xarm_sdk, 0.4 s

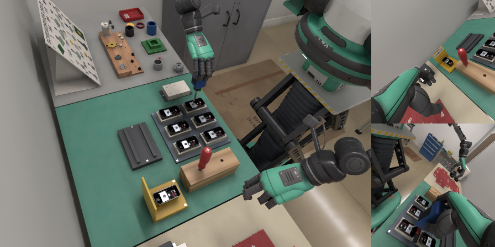R 367 -197 996, 1 10 -100, -5 99 10, 36, tips 16 20 124, 21 71 125, 4 71 125, -13 68 122, -27 67 109. L 440 243 1005, -1 -3 -100, -97 26 0, 54, tips 15 -12 124, 23 -81 125, 6 -81 126, -10 -40 66, -21 -40 59. Base. Camera 775 337 1584, -35 -49 -80, -89 45 11
right.set_servo_cartesian([367.0, -197.3, 995.7, 174.5, 0.7, -177.2])
right.set_gripper_position(316)
right.move_thumb(16.1, 20.4, 124.1)
right.move_index(21.3, 70.9, 125.3)
right.move_middle(4.1, 71.4, 125.3)
right.move_ring(-13.2, 68.0, 121.6)
right.move_little(-27.2, 67.0, 109.1)
left.set_servo_cartesian([440.1, 243.5, 1005.1, 179.9, -1.6, -105.2])
left.set_gripper_position(476)
left.move_thumb(15.1, -12.2, 124.3)
left.move_index(23.5, -80.9, 125.1)
left.move_middle(6.1, -81.1, 125.5)
left.move_ring(-9.8, -39.9, 66.1)
left.move_little(-21.0, -39.5, 59.5)
base.move(0.0, 0.0, 0.0)

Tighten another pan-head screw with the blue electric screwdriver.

right.set_servo_cartesian([366.5, -197.7, 989.2, 174.5, 0.1, -178.5])
right.set_gripper_position(183)
right.move_thumb(18.1, 62.4, 107.1)
right.move_index(20.2, 47.3, 118.0)
right.move_middle(3.7, 58.1, 121.1)
right.move_ring(-11.5, 61.0, 119.4)
right.move_little(-27.1, 66.9, 109.1)
left.set_servo_cartesian([441.0, 243.1, 1004.8, 179.8, -1.6, -105.2])
left.set_gripper_position(477)
left.move_thumb(15.1, -11.7, 124.3)
left.move_index(23.5, -81.1, 125.1)
left.move_little(-20.7, -39.5, 59.6)
base.move(0.1, -0.1, 0.0)
